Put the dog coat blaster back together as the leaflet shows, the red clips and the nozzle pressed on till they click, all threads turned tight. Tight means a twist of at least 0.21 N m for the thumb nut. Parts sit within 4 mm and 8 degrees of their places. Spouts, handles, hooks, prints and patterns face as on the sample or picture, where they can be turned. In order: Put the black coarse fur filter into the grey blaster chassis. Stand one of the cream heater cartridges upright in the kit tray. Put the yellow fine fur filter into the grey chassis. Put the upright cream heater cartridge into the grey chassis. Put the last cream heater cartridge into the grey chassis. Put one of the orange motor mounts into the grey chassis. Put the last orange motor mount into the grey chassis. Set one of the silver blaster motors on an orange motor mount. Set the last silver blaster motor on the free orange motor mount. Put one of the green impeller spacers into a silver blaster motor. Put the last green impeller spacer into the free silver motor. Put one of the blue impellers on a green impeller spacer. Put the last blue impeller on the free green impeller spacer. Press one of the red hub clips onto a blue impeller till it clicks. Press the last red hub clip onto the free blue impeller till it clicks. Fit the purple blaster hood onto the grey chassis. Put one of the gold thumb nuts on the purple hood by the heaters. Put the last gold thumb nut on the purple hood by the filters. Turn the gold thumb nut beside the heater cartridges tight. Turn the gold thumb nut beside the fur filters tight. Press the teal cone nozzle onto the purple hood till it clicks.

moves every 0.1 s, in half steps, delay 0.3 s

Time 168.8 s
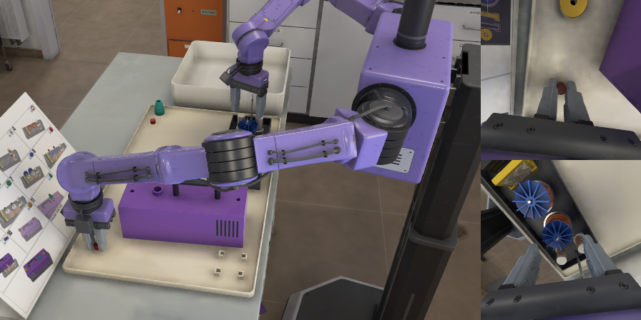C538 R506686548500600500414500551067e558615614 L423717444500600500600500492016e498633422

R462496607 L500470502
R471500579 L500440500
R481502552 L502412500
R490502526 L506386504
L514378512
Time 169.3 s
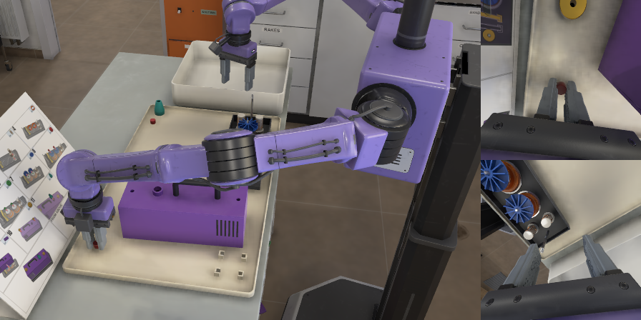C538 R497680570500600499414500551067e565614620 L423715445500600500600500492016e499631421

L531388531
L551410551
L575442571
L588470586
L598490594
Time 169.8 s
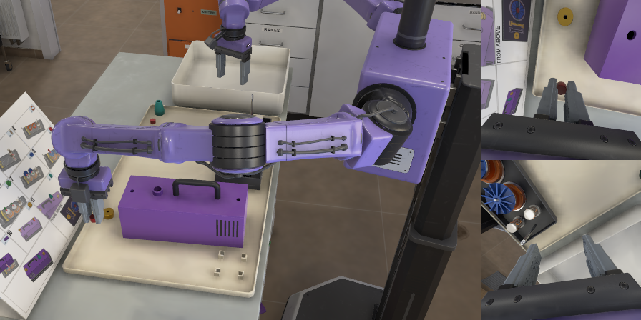C538 R495680575500600500414500551067e566614620 L426692447500600500600500492016e503619416

L600498600
L602500600
L602500602
L602502600
L602502600500500500500
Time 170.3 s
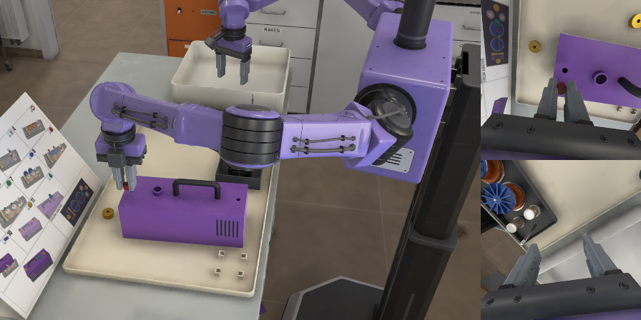C538 R495680575500600500414500551067e565614620 L442686463500600500600500492016e506614412

L602502600
L602500602
L602500600
L602500600e479498552
L602500600e479498560
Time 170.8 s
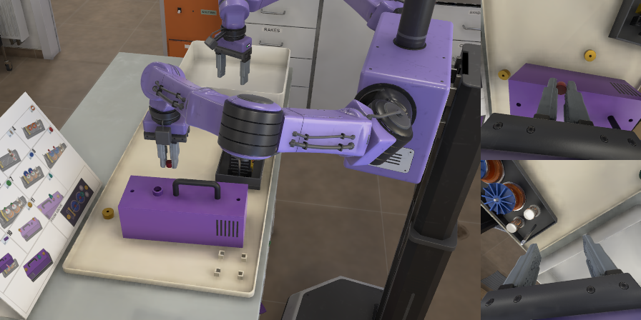C538 R495680575500600500414500551067e565614620 L465686486499600499600500492016e505611417

L600500600
L600500600
L600502598
L592506590
L581512578
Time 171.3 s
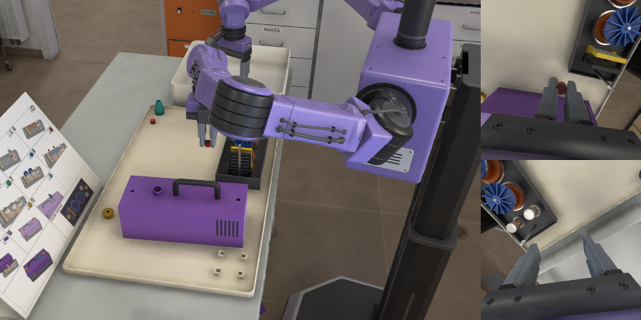C538 R495680575500600500414500551067e565614620 L486686508500600499600500492016e501609430

L557520557
L537524537
L518520518
hold
hold
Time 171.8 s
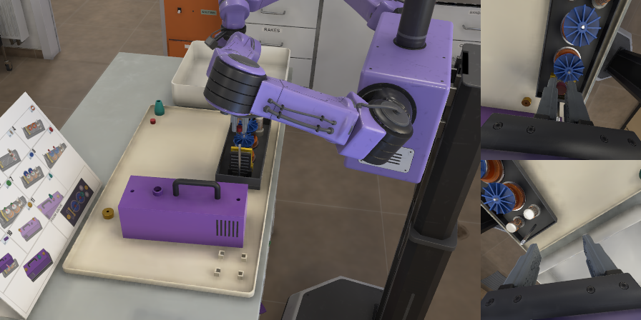C538 R496680575500600500414500551067e565614620 L503689524500600499600500492016e499610445

hold
hold
L500506500
L500514500
L500520500
L500524500
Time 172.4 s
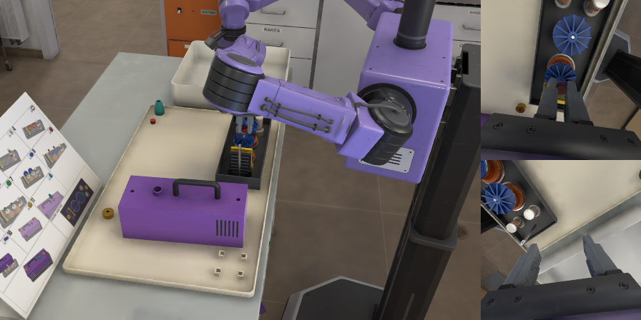C538 R495680575500600500414500551067e565614620 L505691526500600500600500492016e498610446

L500524500
L500524500
L500522500
L500524500
L500526500
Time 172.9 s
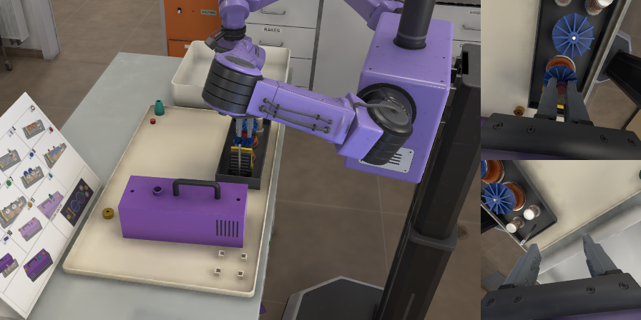C538 R495680575500600500414500551067e565614620 L505695526500600500600500492016e498613447

L500524500
L500516498
L500506500
R498500502 L500498500
L500492500
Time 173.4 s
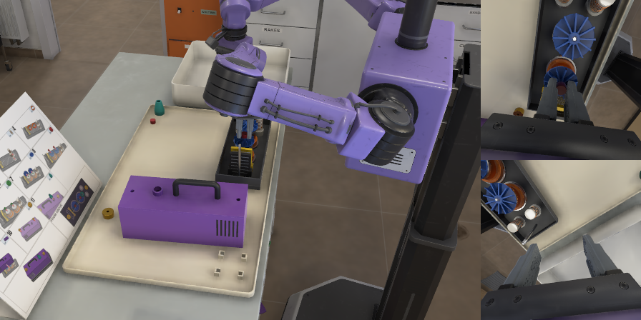C538 R496680574500600500414500551067e565614620 L505695526499600500600501492016e498613447

hold
hold
hold
hold
hold
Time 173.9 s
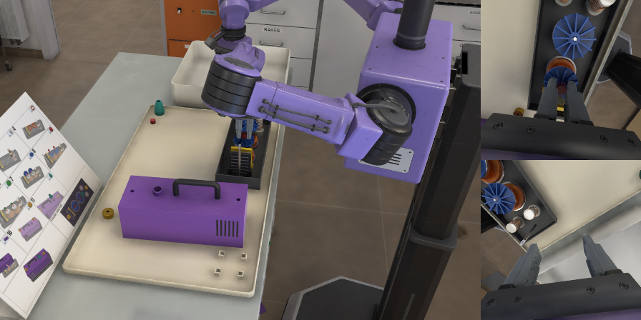C538 R495680575500600500414500551067e566614620 L505695526500600499600500492016e498613447

L500500500
L502504500
hold
L502502498500500500512
hold
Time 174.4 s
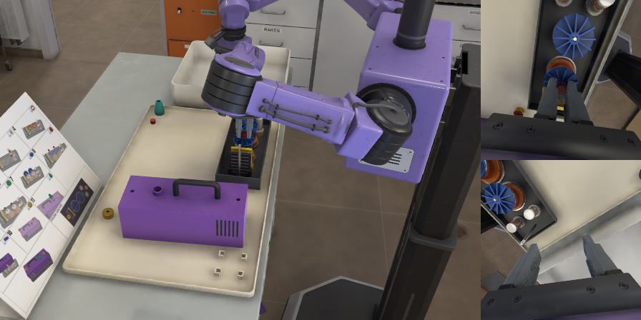C538 R495680575500600500414500551067e566614620 L505695526500600500600500492016e498613447

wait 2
L500498500
L500486500
L500468500
L500440500
L500422500
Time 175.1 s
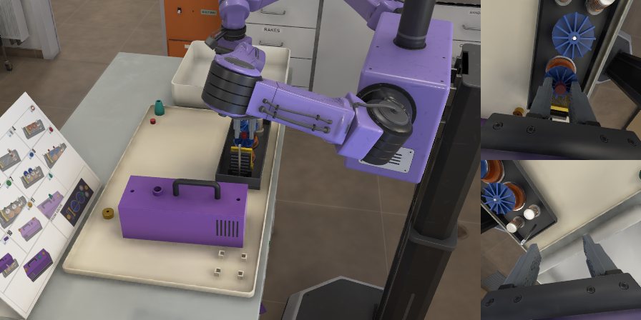C538 R496680575500600500414500551067e566614620 L505695526500600500600500492028e498613447

L500424500
L500444500
L500468500
hold
L500496500
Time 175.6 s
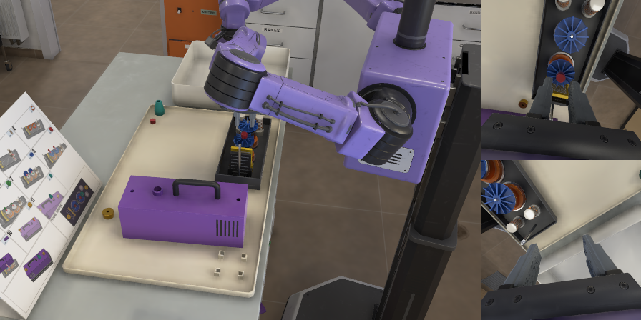C538 R496680575500600500414500551067e566614620 L505683526500600500600500492028e500606445

hold
hold
B500500504
B500500516
B500500534
R498500496 B500500551
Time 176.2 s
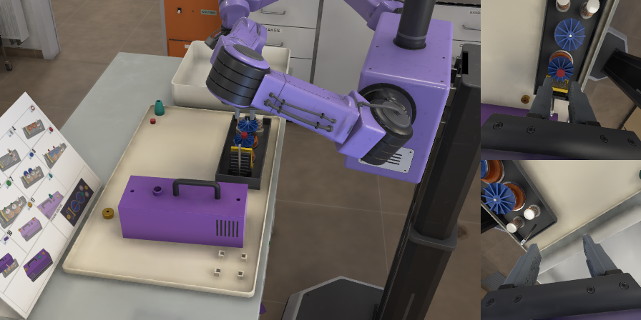C538 R496680575500600500414500551067e565614620 L505680526500600500600500492028e500605444

L498500494 B500500564
B500500572
L500500496 B500500575
B500500571
L502500500500498500500 B500500563
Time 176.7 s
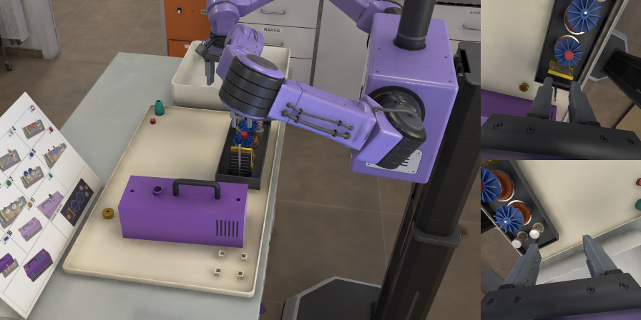C538 R485680558500600500407500538067e545614611 L502680511500600499600500507028e511605427

B500500550
L500500502 B500500533
L500500504 B500500515
R500500506 L500500506500502500500
hold
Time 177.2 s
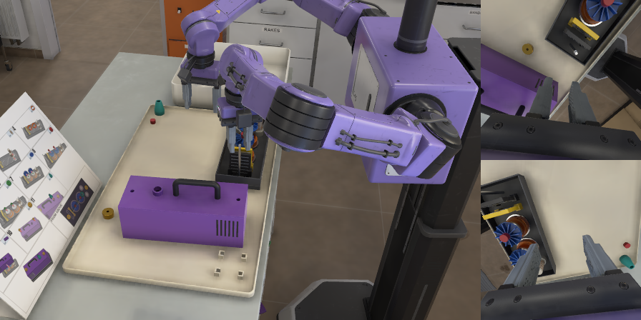C538 R476680532500600500402500518067e526614599 L502680490500600500596500527028e526606412

hold
hold
hold
R492498508500506500500
R484498520500514500500
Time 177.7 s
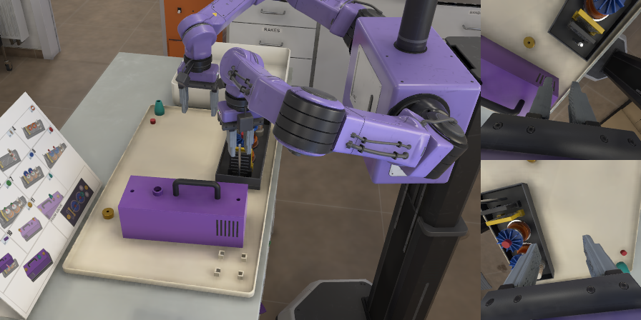C538 R475680530500600500401500515067e524614597 L502680488500600500596500529028e528606410

R467498537500528500500
R455500547500536500463
R447500557500544500500
R443500559500546500500
R443500561500548500500
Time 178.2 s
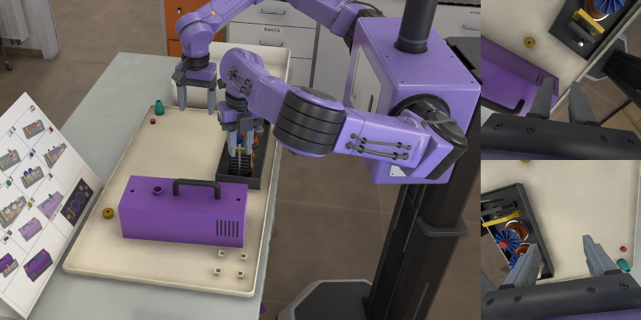C538 R472680533500600500403500525067e524615598 L502680488500600500596500529028e528606410

R443500561500546500500
R443500563500546500500
R443500561502546502500
R443500561502546502500
R443502561502546502500
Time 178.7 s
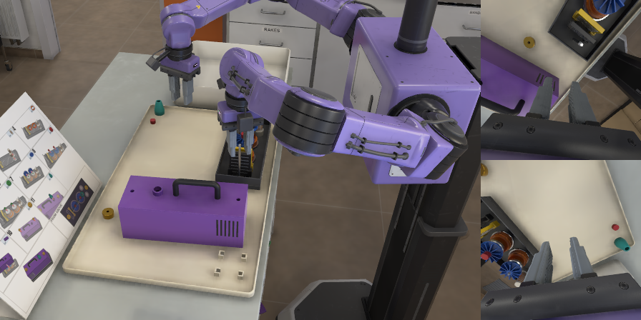C538 R460680546501600499417501555030e524616599 L502680488500600500596500529028e528606410

R443510561500546500500
R445524561500548500500
R445550561500546500500
R445576559500546500500
R449598555500542502500
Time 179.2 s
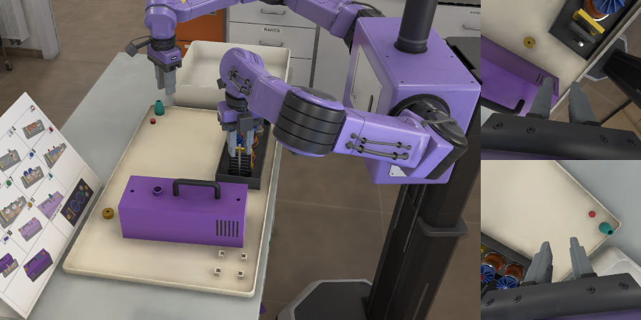C538 R448680559500600500440500580030e522619596 L502680488500600500596500529028e528606410

R455610547502536502500
R467610533502526502500
R480598522502516502500
R490572508
R496546502500502502500
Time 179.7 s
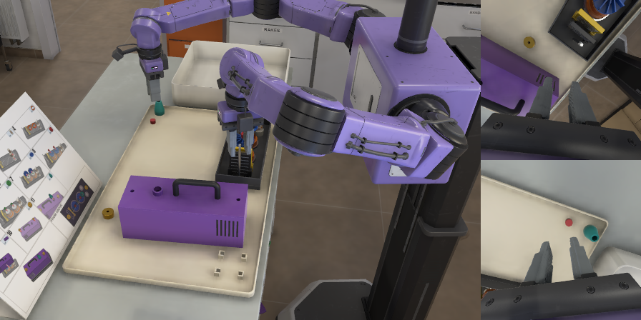C538 R437698570501600500467500595030e516630590 L502680488500600500596500529028e528606410

R500522500
hold
R500502500
hold
hold
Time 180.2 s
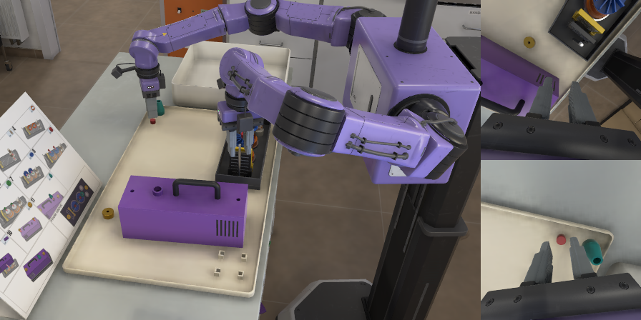C538 R435710572500600500472500596030e515636588 L502680488500600500596500529028e528606410

R500512500500508500500 L494490496500494500500
R500526500500516500500 L488480490500486500500
R500538500500518500500 L478478480500472500500
R500538500 L470486473500464500505
R500528498 L463494467500456500500
R500514500500502500470 L461498467500454500500
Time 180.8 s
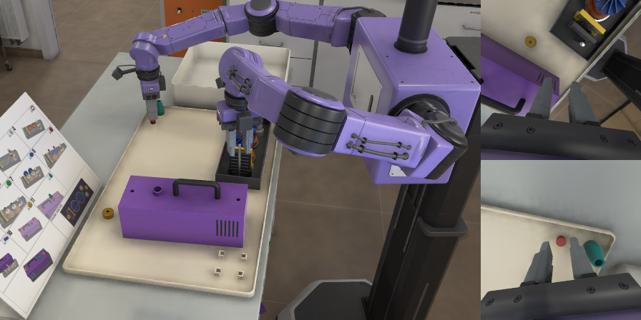C538 R435713572500600500477500597030e515638587 L501678487500600500594500533028e529605409

R500504500500500500500 L461500465500452500500
L463500465500452500500
L463500467500454500500
L461500467500454500500
L461500467500454500500
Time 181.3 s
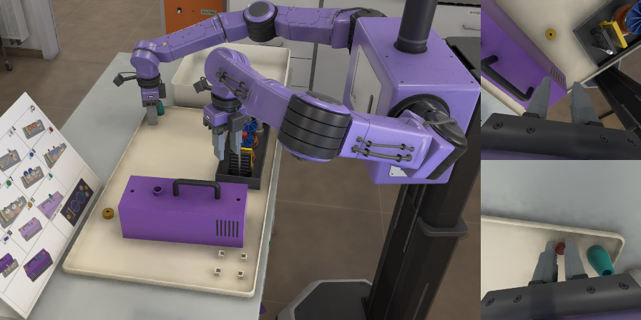C538 R435717572500600500481500598016e515640586 L493677480500600500579500561033e530606406

R500498500 L461500465500452500500
R500486500 L461500465500454500500
R502470498 L461500465498454500500
R512440496 L461498467498454502500
R526416490 L463498467498454502500
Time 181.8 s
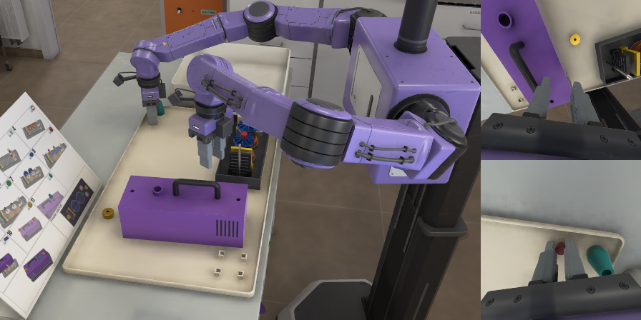C538 R435717572500600500480500598016e515640586 L485677473501600501553499585033e530607404

R548396481 L463498467500454502500
R569392471 L465500467500456500500
R593406462 L472500475500466500500
R609424456 L480502482500476500500
R621454452
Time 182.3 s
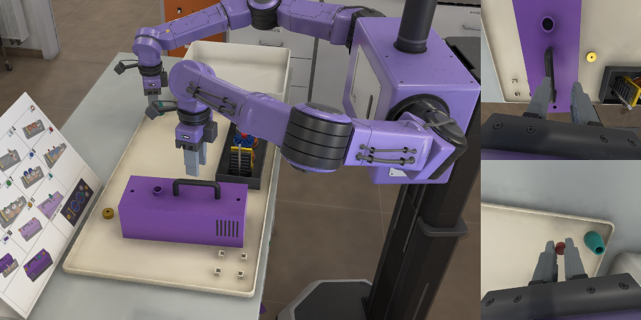C538 R439703570499600500480500598016e520629596 L477677466500600500522500597033e530608403

R629474450e557488563 L496502496500494500500
R633490446
R633496446 L500500500
R633500444
R633500444
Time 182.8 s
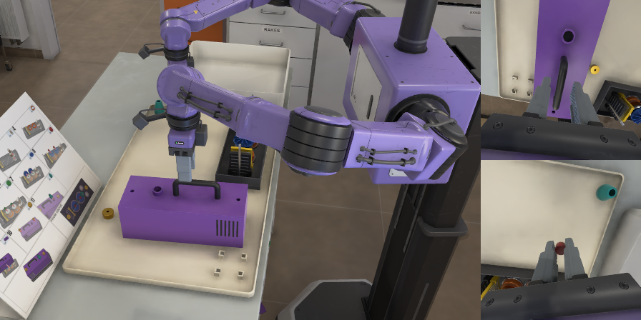C538 R463690561499600500480500598016e532622610 L473677463501600500508500600033e530609403

R633500444
R629500448
R617502452
R599502460
R569504471
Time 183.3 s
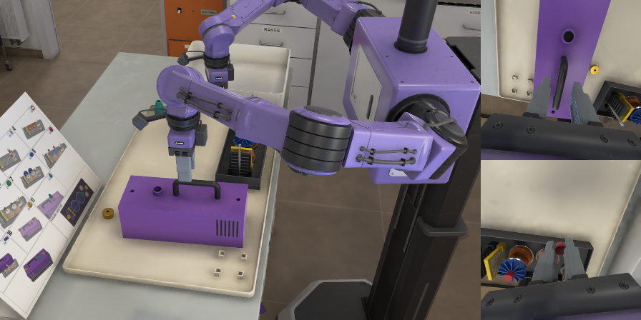C538 R490690550499600500480500598016e540622618 L473677463501600500508500600033e530609403

R540506483
R518504492
hold
hold
R500500500
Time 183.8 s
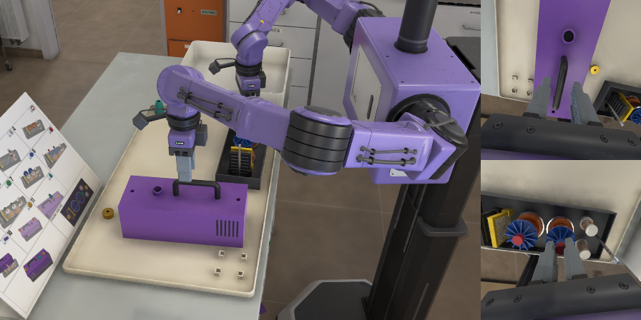C538 R507690543500600500480500598016e541623619 L474677463501600500508500600033e530609403

hold
R500502500
R500508502
R500514504
R500520504
R500522502
R500524500
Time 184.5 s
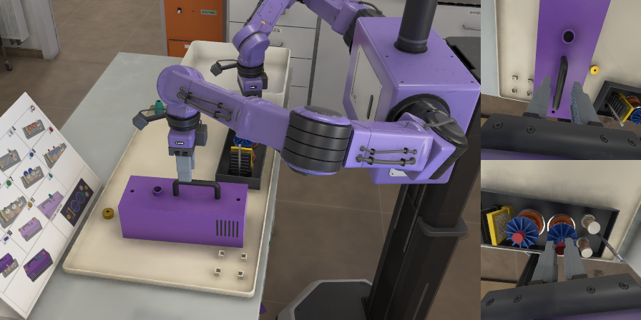C538 R507691543500600500480500598016e541623619 L473677463501600500508500600033e530609403

R500524500
R500524500
R500524500
R500526500
R500524500
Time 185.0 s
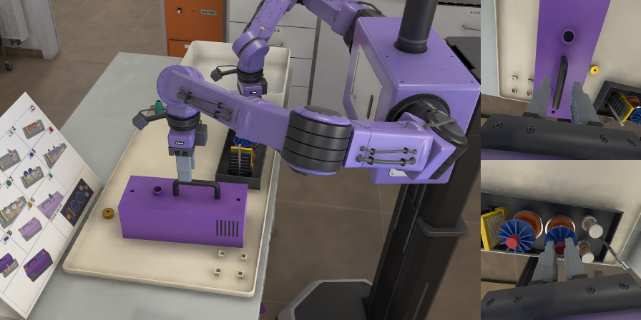C538 R507695544500600500480500598016e541624619 L474677463501600500508500600033e530609403

R500514500
R500504500
R500496500
R500490500
hold
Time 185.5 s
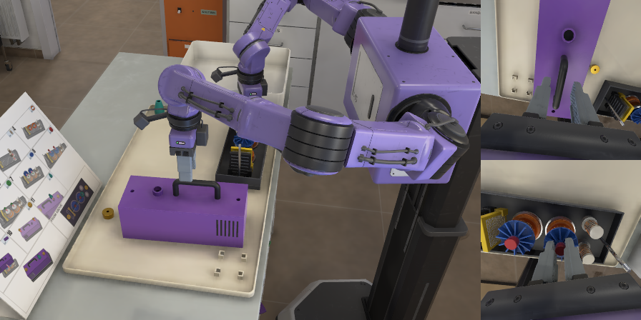C538 R507696544499600500481500598016e541625619 L474677463500600500508500600033e530609403

hold
hold
hold
hold
R500502500 L500508500
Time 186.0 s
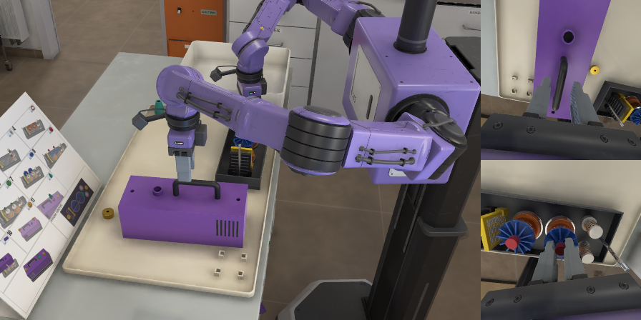C538 R507695544500600500480500598016e541624619 L473677463501600500508500600033e530609403

R502506500 L502518500
R502506500 L502532500
R502502500500500500512 L502544500
L502544500
R500500500 L502536500
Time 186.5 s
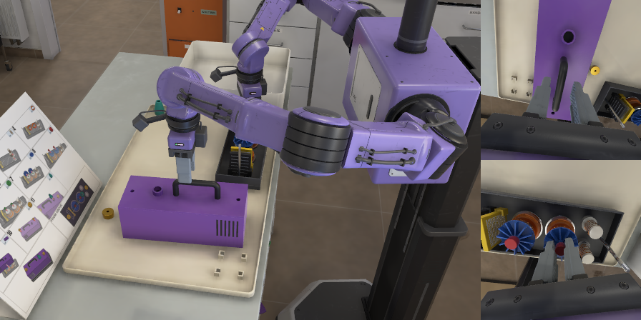C538 R507696544500600500480500598016e541624619 L473680463501600500508500600033e530610403

L500520500
R500498500 L500508500500500502467
R500486500 L500502500
R500472500
R494458504
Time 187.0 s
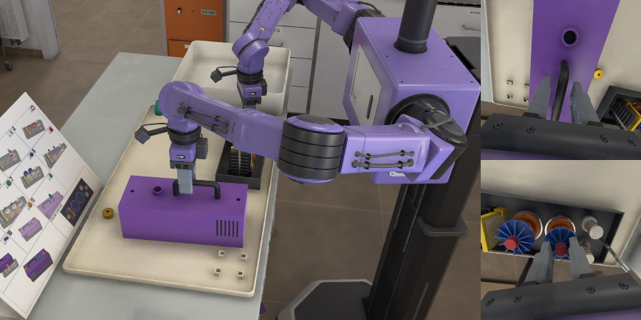C538 R507696544500600500481500598028e541624619 L474686463501600500508500600033e529613403

R488452512
R467462531
R447478549 L500498500
R423492571e518508512 L500488500
R408498582e512508508 L502470500500502500500
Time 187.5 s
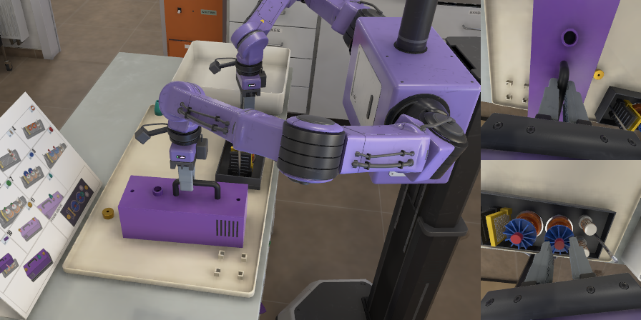C538 R505688545500600500480500598028e543622620 L474686463500600500508500600014e529613403

R398500592e506512506 L504438508500506500500
R398500594e498504500 L510408520500514500500
R398500596 L517384538500524500500
R398502596 L525376552500534500500
R404514588 L529378563500540502500
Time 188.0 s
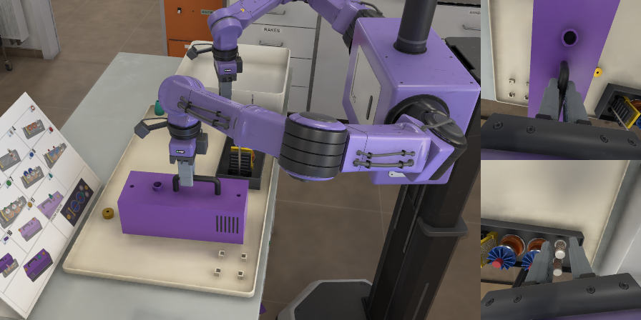C538 R486687562501600500480501598028e545624621 L474679464501600500511500599014e530609403

R415526576 L531388567500544502500
R437534557 L533410569502546502500
R459532537 L535434571502546500500
R480522520 L535462571500548500500
L535482571500548500500
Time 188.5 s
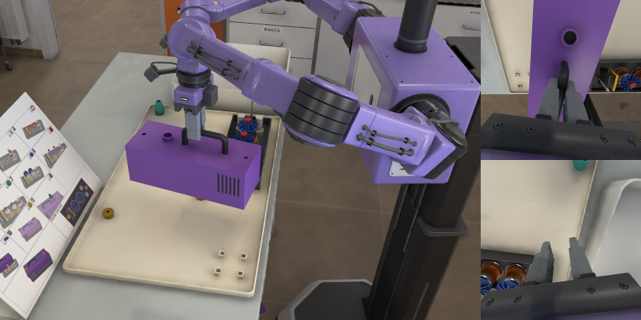C538 R468690578501600499481501598028e542623619 L479657475500600500535500593014e532600409

L535494571500548500500
L535498573500546500500
L535498573500546500500
L535498571500548500500
L535496571502548500500
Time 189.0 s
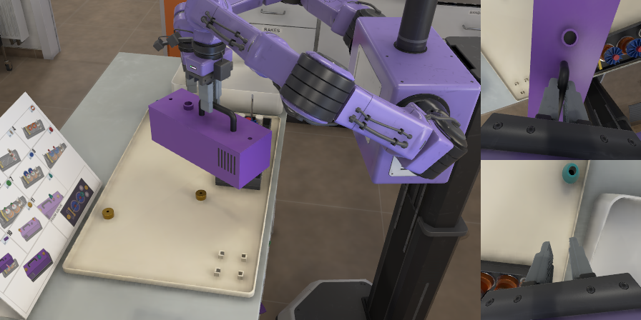C538 R465693582500600500480500598028e539625618 L487650492501600500568500573014e530595420

L535496571502548500500
L535498571502548500500
L535498571500548500500
L535498571500548500500
L535496573500546502500
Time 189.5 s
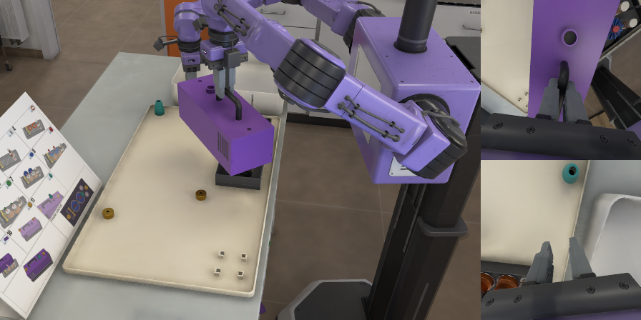C538 R464693582500600500480500598028e539625618 L494650507501600500590499545014e528595430

L535496571500546502500
L535498571500546500500
L535496569500546500500
L531498565502544500500
L525500552502536500500
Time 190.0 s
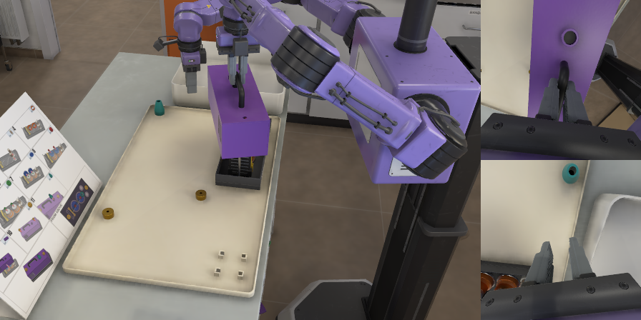C538 R465693582500600500480500598028e539625618 L501650522500600499599500511014e528595443

L517502534502524500500
L510502518500512500500
hold
hold
hold
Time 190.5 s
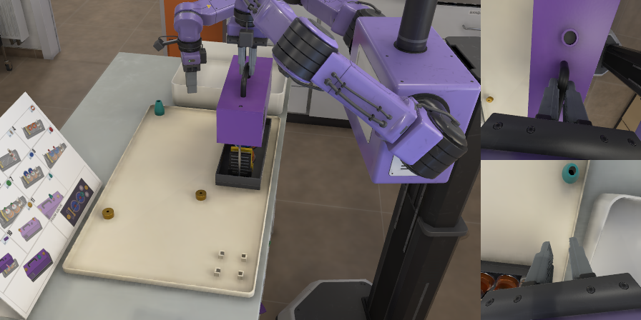C538 R465693582500600500480500598028e539625618 L506651532500600500599500487014e529596452

L502508500
L502522500
L502546500
L502566498
L502584498
L502588498
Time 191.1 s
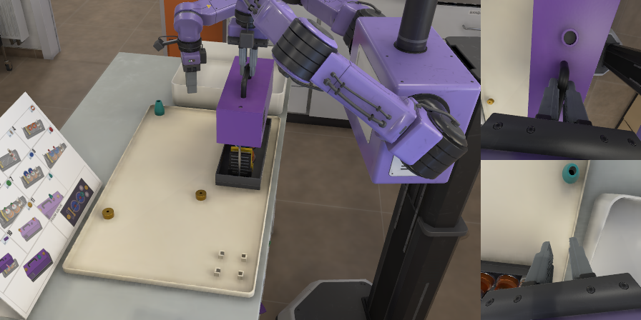C538 R465693582500600500480500598028e539625618 L506653533500600500599500486014e528598452

L502582500
L502570500
L502552500
L502536498
L502524498
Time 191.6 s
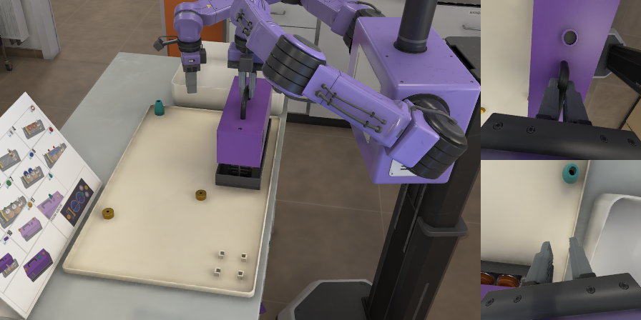C538 R464693582500600500480500598028e539625618 L506671533500600500599500486014e524606452

L500520498
hold
L500504500
hold
hold
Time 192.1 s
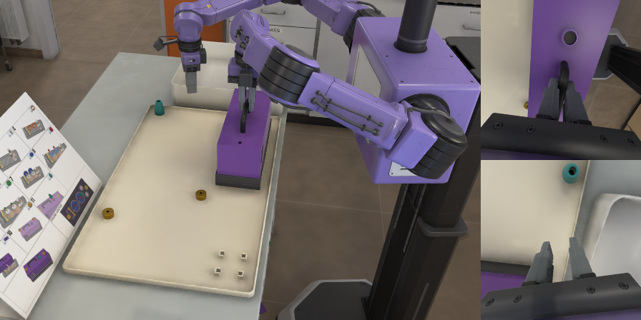C538 R465693582500600500480500598028e539625618 L506678533500600500599500486014e523609452

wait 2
L502504500
L502510500
L502518500
L500518498
L500512498
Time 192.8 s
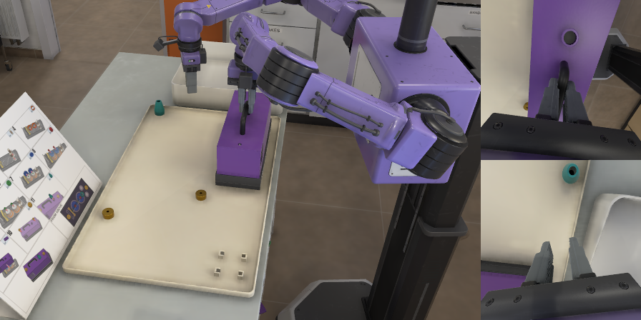C538 R465693582500600500480500598028e539625618 L506680533500600500599500486014e523609452

hold
hold
hold
L500506498500498500518
hold
hold
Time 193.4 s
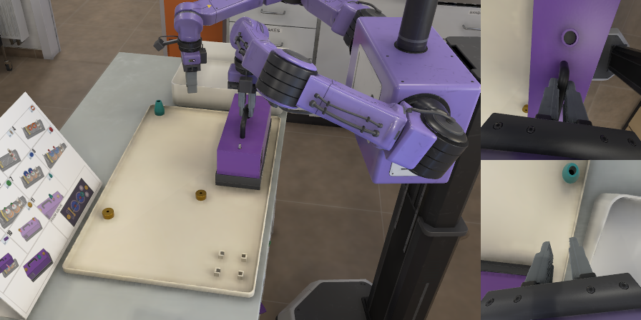C538 R465693582500600500480500598028e539625618 L506682533500600500599500486014e522611452

L500500500
R500498498 L502496500
R502498488500498500500 L502486500
R505498472500494500500 L500472500
R507498444500486500500 L500456500
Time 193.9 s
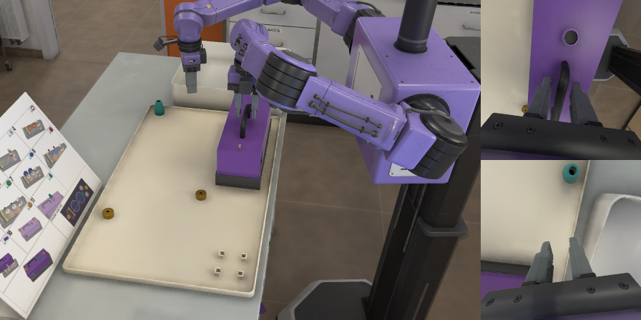C538 R465693582500600500480500598028e539625618 L506683532500600500599500487032e522611452

R512498418500480500500 L502446498
R516498392500474500500 L512456494
R518500376500470500513 L524472488
R518500368500468500500 L550488481
R518500366500468500500 L575498471
